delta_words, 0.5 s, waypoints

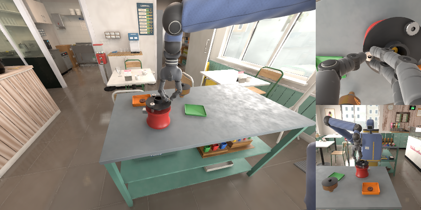R 64 306 524, 0 100 0, -98 0 20, 6, tips 0 -15 176, 15 12 177, -15 14 178. Camera 1336, 0 57 82, 100 0 0

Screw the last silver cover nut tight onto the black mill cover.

R left 2 near 2 cw 48 close 6t500501500i500499499m500498500
